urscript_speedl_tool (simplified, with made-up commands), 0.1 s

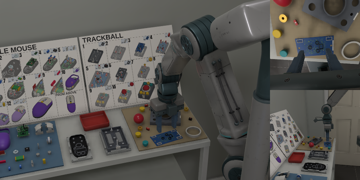R 96 980 1289, 0 100 -1, 91 0 41, 49. Camera 1857, -1 54 84, 100 2 0

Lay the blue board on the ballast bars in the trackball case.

speedl(in_tool([-0.002, 0.006, 0.029, 0.00, 0.00, 0.00]), a=5)
rq_move(141)
